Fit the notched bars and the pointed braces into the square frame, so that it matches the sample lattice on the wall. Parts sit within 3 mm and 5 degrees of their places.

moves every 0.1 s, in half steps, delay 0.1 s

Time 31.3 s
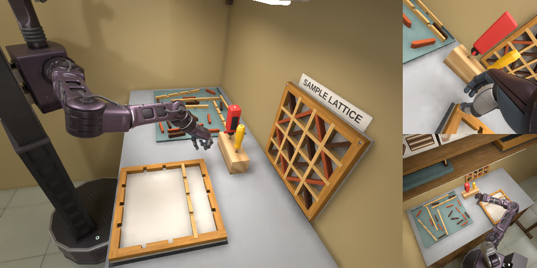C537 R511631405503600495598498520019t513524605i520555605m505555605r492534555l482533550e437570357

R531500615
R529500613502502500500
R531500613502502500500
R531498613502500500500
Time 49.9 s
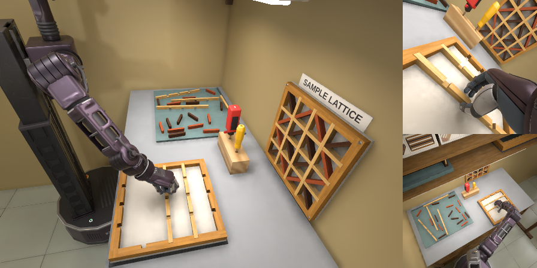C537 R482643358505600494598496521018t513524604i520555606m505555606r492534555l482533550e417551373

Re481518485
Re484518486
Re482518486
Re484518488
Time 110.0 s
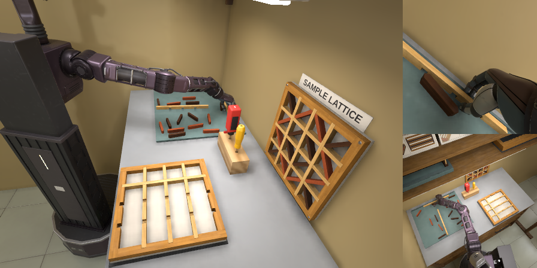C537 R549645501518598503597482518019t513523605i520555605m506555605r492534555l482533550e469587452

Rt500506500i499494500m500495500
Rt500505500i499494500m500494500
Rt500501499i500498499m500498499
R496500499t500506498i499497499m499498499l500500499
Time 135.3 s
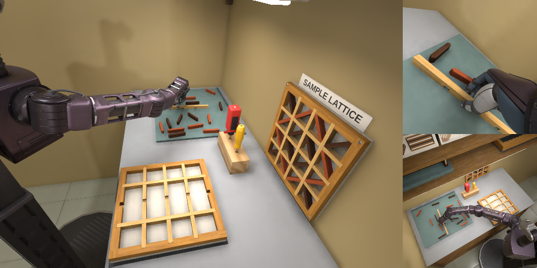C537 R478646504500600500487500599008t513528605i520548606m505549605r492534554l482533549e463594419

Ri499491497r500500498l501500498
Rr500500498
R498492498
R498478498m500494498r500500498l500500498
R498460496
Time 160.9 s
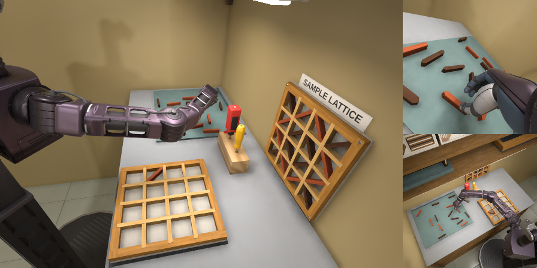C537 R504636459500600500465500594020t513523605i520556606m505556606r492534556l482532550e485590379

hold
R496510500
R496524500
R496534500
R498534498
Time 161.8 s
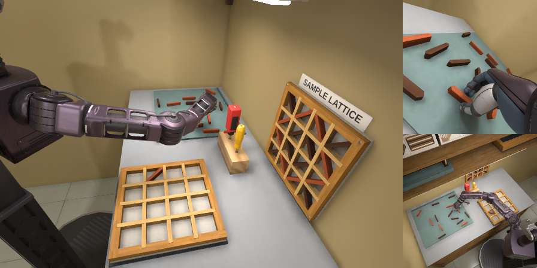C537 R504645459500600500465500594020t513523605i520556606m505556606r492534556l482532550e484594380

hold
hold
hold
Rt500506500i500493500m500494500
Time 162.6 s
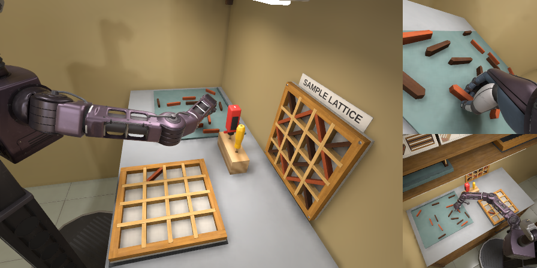C537 R504646459500600500465500594009t513528605i521549606m505550606r492534556l482532550e483594380

Rt501508498i499497499m500497499r500500499l500500499
Rt501510497i499496498m500497498r500500497l500500498
hold
Rm499496498r500500497l501500498
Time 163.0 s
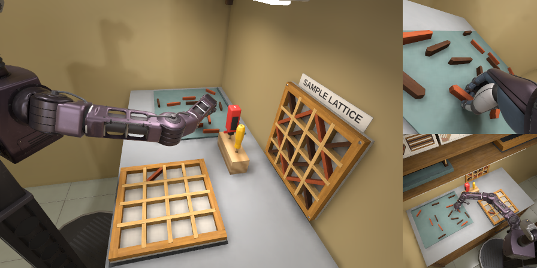C537 R504646459500600500465500594008t512528605i520549606m506550605r492534554l482533548e483594380

Rl501500498
hold
Rr500500498l500500498
R496492500
R496480500
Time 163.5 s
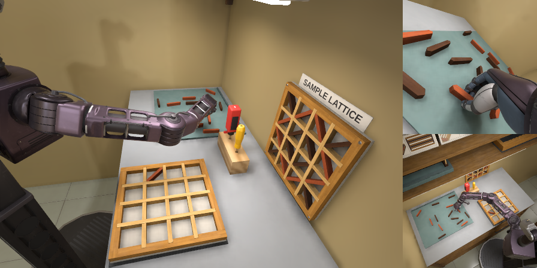C537 R504646459500600500465500594008t512529605i521549605m505550605r492534551l483533546e483594380

R498462494r500501498l500501499e508478490
R502446486500502500500
R508440464502510502500
R512446432504518502500
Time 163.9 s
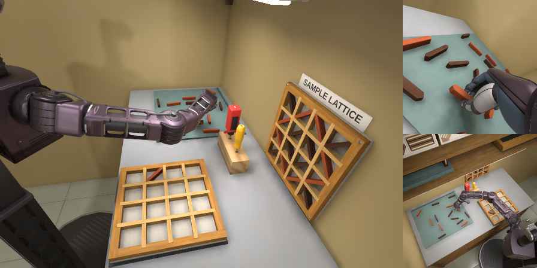C537 R504640458500600500466500594008t512529605i521549605m505550605r492534549l482533544e485591378

R518458404506526504500r499501499l500501499
R517470392506530504500
R515480390508530504500
R511486390508530504500
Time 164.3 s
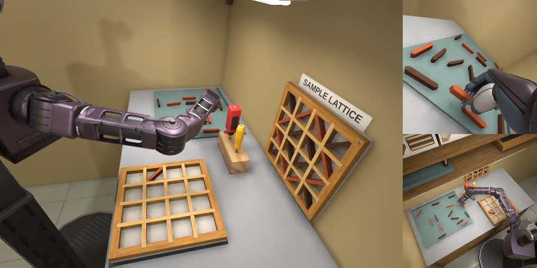C537 R508632442498600504481496598008t512529605i521549605m505550605r491535548l482534544e486585358

R507492390508530504500
R505494388506532504500
R503498388508532502500
R501498388508532502500e454440414
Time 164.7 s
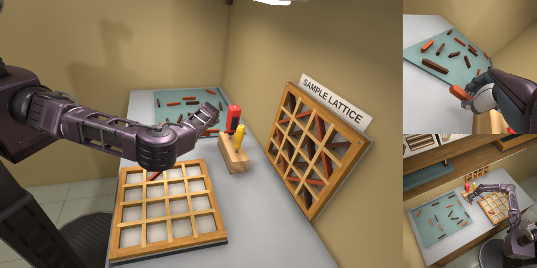C537 R510630420498599510503490599008t512529605i521549605m505550605r491535548l482535543e481575335

R497500388508532500500e446444418
R495500388508532500500e440460420
R491504388508532500500e436468426
R489506390508532500500
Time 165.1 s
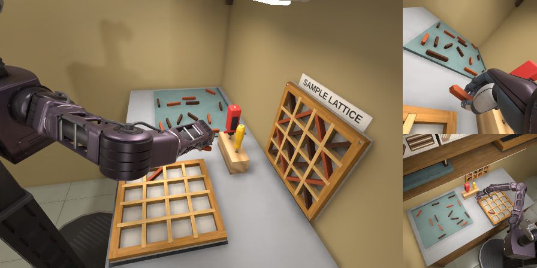C537 R510630398501599516524484596008t512529605i521549605m505550605r491535548l482535543e471563319

R485510394508532500500
R483512398508532500500
R484518412506528500500
R486528430504522500500
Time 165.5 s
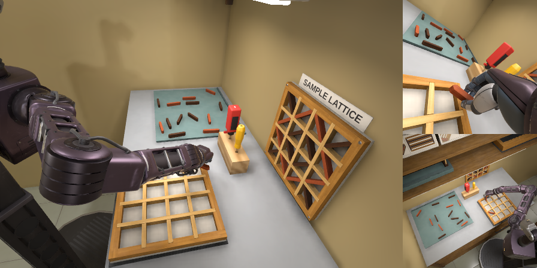C537 R508631376505598522545478587008t512529605i521549605m505550605r491535548l482535543e456561305

R492530458502514500500
R496528482
R498518498
hold
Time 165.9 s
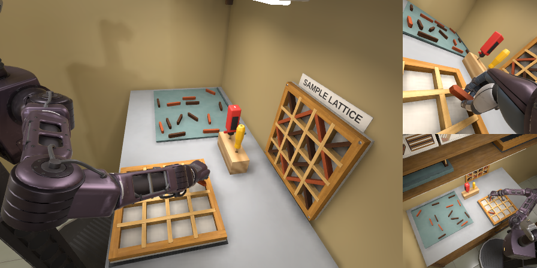C537 R506637366508597523554476581008t512529605i521549605m505550605r491535548l482535543e449566299

R500502504
hold
R500500502
hold
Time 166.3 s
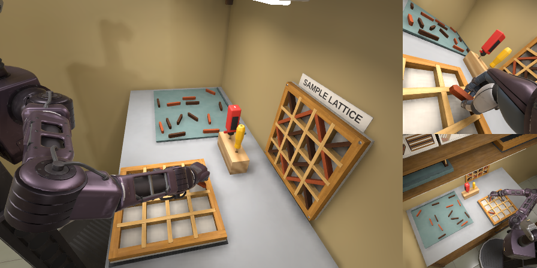C537 R506638366508597523554477581008t512529605i521549605m505550605r491535548l482535543e449566299

R498504502500504500500
R500508504502506500500t502509498i498494499
R500512506502508500500
R500512506502508500500
R498510506
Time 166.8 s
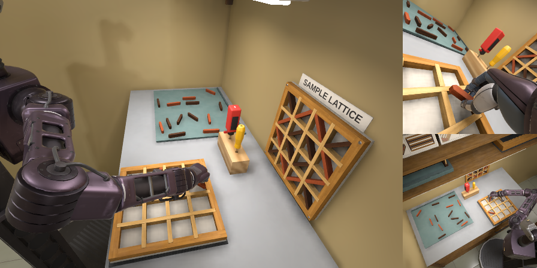C537 R506639366509597524557476579008t513528605i520549606m505550605r491535548l482535543e450567299

R498508504502502500500
R502506502
R504504498500500498500
R504502500496500494500
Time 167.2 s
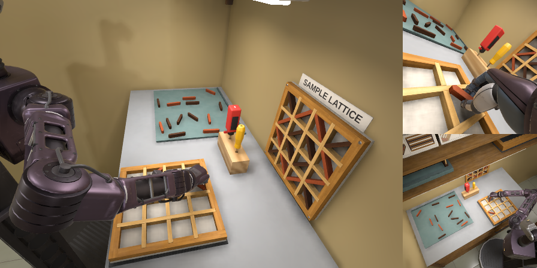C537 R506642366509597525559475577008t513528605i520549606m505549605r491535548l482535543e450568299

R500504502492500490500
R498504504490500492500
R498502502490500498500
R500500502486500506500
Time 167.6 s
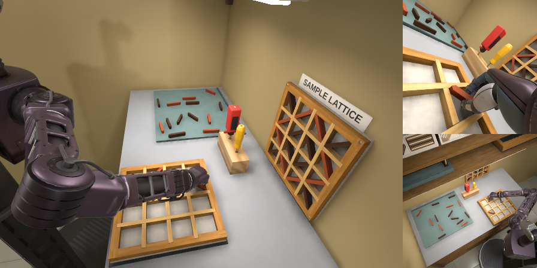C537 R507642366514597521558475578008t513528605i520549606m505550605r491535548l482535543e452566301

R502500504480500512500
R502502506476500514500
R502504508474500516500
R500506508480500512500
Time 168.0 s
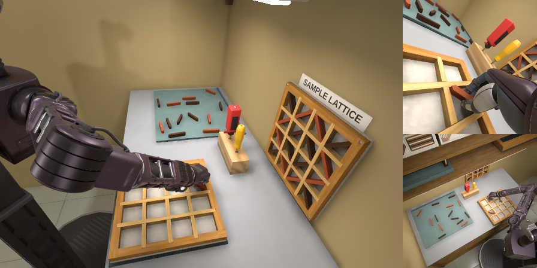C537 R507642366507599509559489580008t513529605i520549606m505550605r491535548l482535543e460554309

R500510506
R498512502
R498512500
R498512502t500509497m500497499
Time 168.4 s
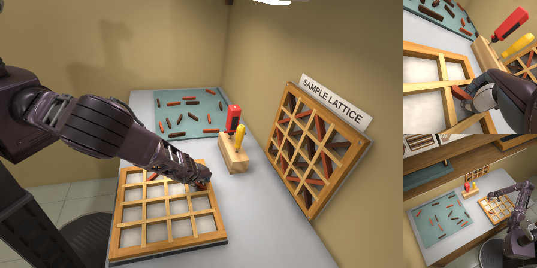C537 R507644367502600500559499581008t513529605i520549606m505550605r491535548l482535543e465549317

R498508502
hold
R498500502
hold
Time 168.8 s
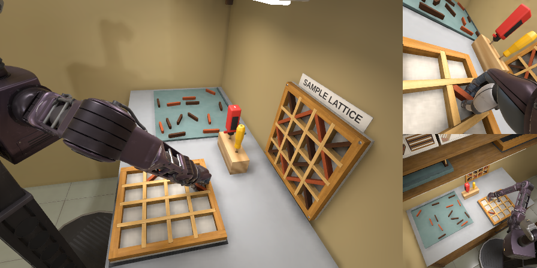C537 R507646367502600500559499581008t512529605i520549606m505550605r491535548l482535543e466550317

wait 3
R498502504
R498502506
hold
hold
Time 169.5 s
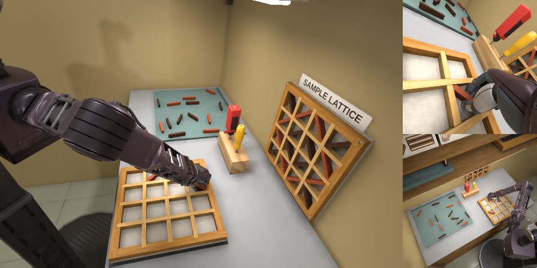C537 R507646367502600500559499581008t512528605i520548606m505550605r491535548l482535543e466550318

hold
Rt501506499i500497499m500498500
Rt500501500i500499500m500499500
Rt500498500i500502500m500502500
Rt500496500i500504500m500504500
Rt500494499i500509499m500507499r500500501l500500501
Rt501494499i500507499m500505499l500500502
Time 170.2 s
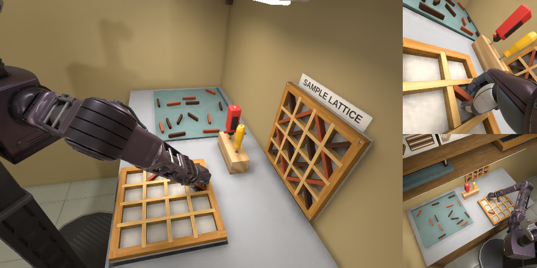C537 R507646367502600500559499581012t511526605i520551606m505552605r491535548l482535544e466550318

Rm500505500r501497503l500499502
Rt501497500i500501500r501497503l501498503
Rt501500500i500499500r500499506l501499505
R502500504t501504500m500501501r500501504
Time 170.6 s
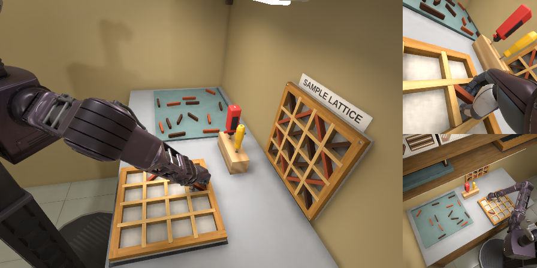C537 R507646367502600500559499581021t512521604i520556605m505554604r492533552l482533547e466550318

Rt501509499i500497499m500499500r500502500l500501500
R502498504r500500497l500500498
R500492502t500498500i500501500m500503501r500500501l500500501
R500482502t499496501m500504502r500500502l500500501
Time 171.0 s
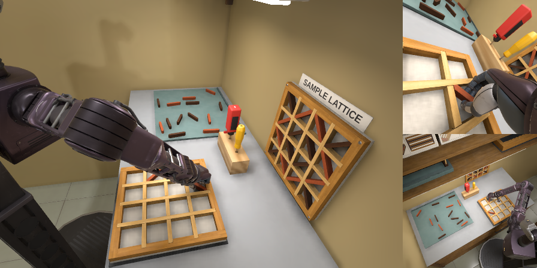C537 R507646367502600500559499581013t513528603i520553604m505552604r492534553l482533548e466550318

R500468506t499496501m500504502r500500502l500500502
R500452518500502502500
R506444538
R510450572500504500500m500499499
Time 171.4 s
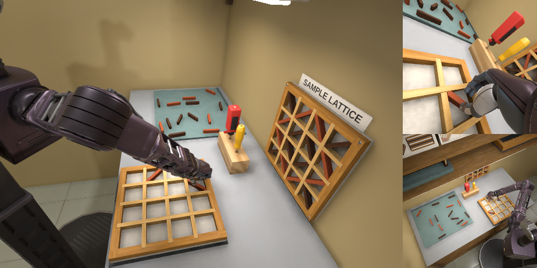C537 R508639369501600500559499580020t512523604i520555605m505556606r492534555l482533550e465545319

R514462600500506500500t500501500
R515476616500506500500e543454630
R513486620500506500500e537464640
R507494620500506500500e529476642
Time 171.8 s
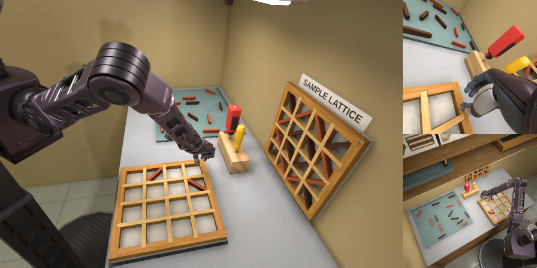C537 R511632388501600500562499578019t512524605i520555605m505555605r492534555l482533550e470535337

R503496620e517488634
R501498620502504500500
R501498618502506500500
R497496618502506500500
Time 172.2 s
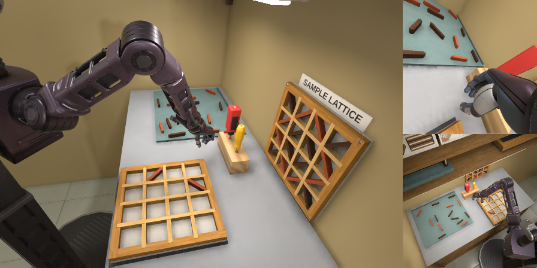C537 R511632411500600500565500576019t512524605i520555605m505555605r492534555l482533550e474531365

R495496618502506500500
R493498606
R494500564e494512546
R496498526
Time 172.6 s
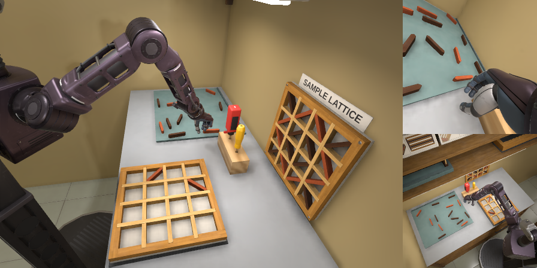C537 R511632431500600500567500574019t512524605i520555605m505555605r492534555l482533550e471532387

hold
hold
hold
hold
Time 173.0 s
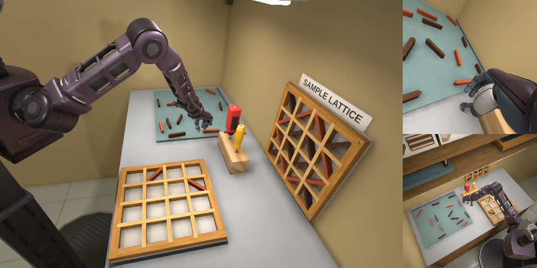C537 R510632435500600500567500574019t512524605i520555605m505555605r492534555l482533550e471533389

hold
R498498498
R498498496
hold
R498498498
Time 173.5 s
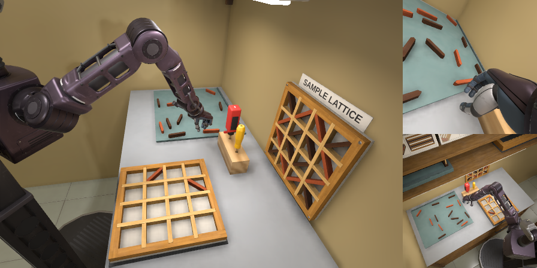C537 R510632434500600500567500574019t512524605i520555605m505555605r492534555l482533550e471533389

hold
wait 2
R496496498502500502500
R496492494504500506500
R494488490506498510500
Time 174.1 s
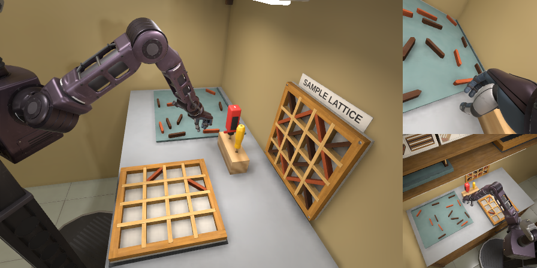C537 R510632434500600501567500574019t512524604i520555605m505555605r492534555l482533550e471533388

R492482486508496514500
R488478482510496518500
R484476480512494522500
R480474478514490524500e527532390
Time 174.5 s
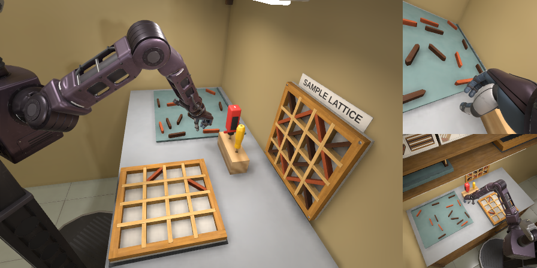C537 R509629432491599506566502575019t512524604i520555605m505555605r492534555l482533550e474533377

R478476480516486524500e527550382
R474478480516486522500e525568380
R472482486516484520500e521586388
R472486494516482516500e518604402
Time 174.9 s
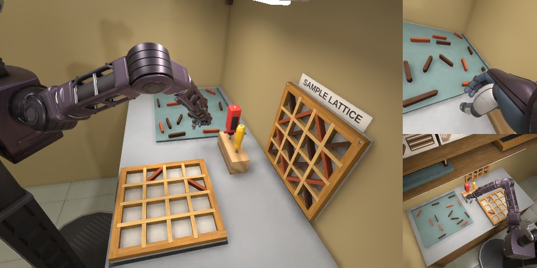C537 R504624428474595515559504580019t512524605i520555605m505555605r492534555l482533550e479541355

R472490502516482512500e514622418
R474492512516484508500e510634440
R476494522514486502500e506636464
R478496532512488500500e502632488
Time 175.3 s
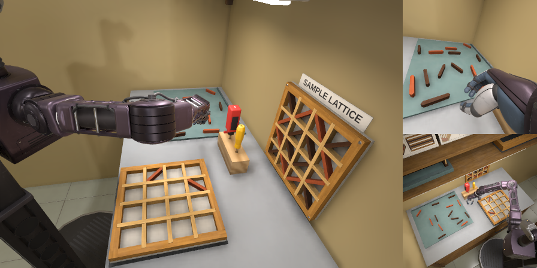C537 R499621428464591521549499587019t512524605i520555605m505555605r492534555l482533550e482563338

R480494542512490498500e500622512
R484492544510494498500e498610528
R486488546508496496500e496598540
R488488544506500496500e494580542
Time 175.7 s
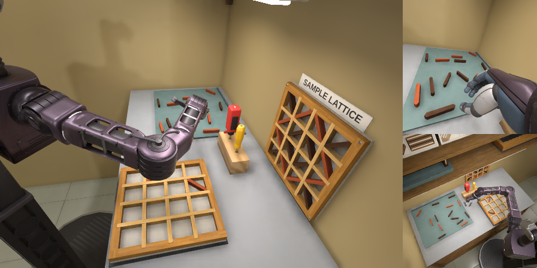C537 R496620435463589526543492590019t512524605i520555605m505555605r492534555l482533550e482587339

R490486540506500496500e494562542
R492488532506500496500e494544534
R494490522e496530524
R494494512e498514512
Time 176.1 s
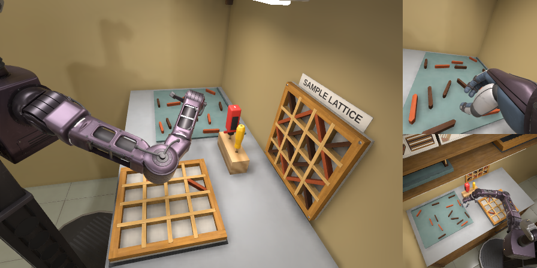C537 R494618443465589530543487590019t512524604i520555605m505555605r492534555l482533550e481600347

R496498504500502500500e498506504
hold
hold
hold
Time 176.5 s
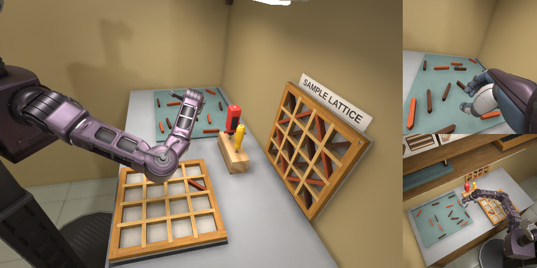C537 R494617445466589530543486589019t512524605i520555605m505555605r492534555l482533550e480602349

R500502512498504496500
R502508528494508492500
R504518548488514488500
R506524564482518484500
